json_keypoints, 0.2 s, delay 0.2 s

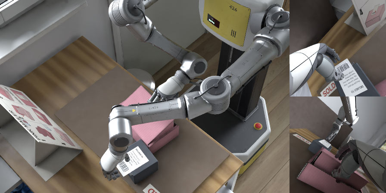R 546 40 122, 48 -6 -88, 87 -10 48, 42, tips 13 19 134, 25 77 135, 6 78 135, -12 74 131. L 811 92 116, -40 8 -91, -90 18 41, 45, tips 14 -20 134, 25 -82 136, 7 -81 136, -12 -82 131. Base. Camera 1228 713 1591, -39 -43 -82, -70 71 -4
{"right": {"points": [488.8, 47.3, 227.3, 518.8, 43.2, 107.1, 573.0, 36.8, 136.9], "thumb": [13.4, 19.1, 134.2], "index": [24.6, 76.6, 135.0], "middle": [6.3, 78.5, 135.2], "ring": [-11.5, 74.3, 131.3]}, "left": {"points": [858.9, 81.8, 225.6, 781.8, 97.5, 129.4, 839.8, 86.0, 102.9], "thumb": [13.6, -20.3, 134.1], "index": [24.7, -81.5, 135.8], "middle": [6.7, -81.0, 135.6], "ring": [-11.5, -81.6, 131.3]}, "base": [0.0, 0.0, 0.000]}

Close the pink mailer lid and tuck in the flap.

{"right": {"points": [511.3, 42.8, 227.2, 503.2, 43.7, 103.8, 561.5, 36.6, 114.3], "thumb": [13.5, 21.2, 134.3], "index": [24.7, 75.6, 135.1], "middle": [6.3, 77.8, 135.2], "ring": [-11.5, 73.7, 131.3]}, "left": {"points": [859.3, 81.5, 225.4, 782.3, 97.3, 129.1, 840.3, 85.8, 102.7], "thumb": [13.2, -20.0, 134.3], "index": [24.7, -80.8, 136.1], "middle": [6.7, -81.1, 135.8]}, "base": [0.0, 0.1, 0.000]}
